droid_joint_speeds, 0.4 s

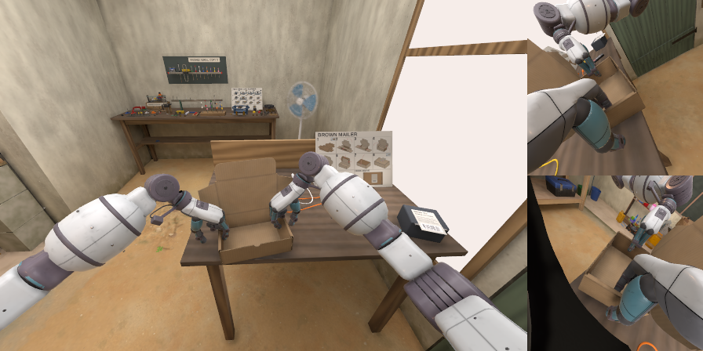R joints 78 25 -40 84 79 -96 -60, 747 -80 880, 1 -8 -100, -22 97 -8, 17, tips 21 30 154, 23 80 153, 8 55 94. L joints 70 47 -43 102 86 -74 -41, 686 179 873, 2 -1 -100, -19 98 -2, 31, tips 21 -23 153, 21 -95 155, 8 -54 92. Torso joints 436. Base. Head 0 31. Camera 225 -1 1413, 85 0 -52, 0 -100 0

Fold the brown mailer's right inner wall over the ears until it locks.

[0.04, -0.01, -0.10, 0.04, -0.13, -0.03, 0.08, 0.85, 0.000, 0.000, 0.000, -0.003, 0.014, 0.005, 0.000, 0.000, -0.003, 0.00, 0.00, 0.00, 0.00, 0.00, 0.00, 0.00, 0.87, 0.000, 0.000, 0.000, -0.002, 0.004, -0.001, 0.000, 0.000, 0.000, 0.000, 0.000, 0.000, 0.000, 0.00, 0.00]
